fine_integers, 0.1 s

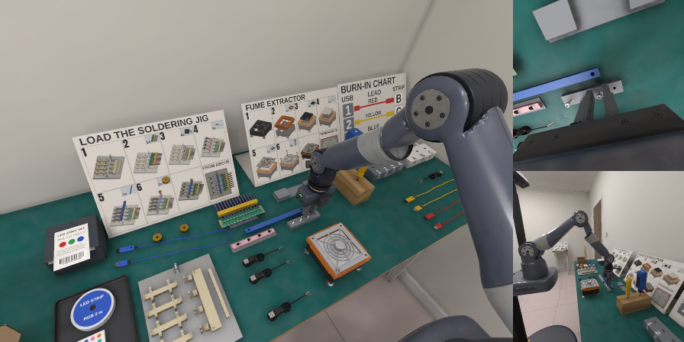R 570 -26 37, 0 0 -100, 3 -100 0, 18. Base. Camera 196 405 701, 63 -37 -69, -43 -90 8
57038,-2605,3679,31398,509,11,1829,0,0,0

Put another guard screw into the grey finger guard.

57033,-2565,3699,31389,501,10,29,-4,-18,0
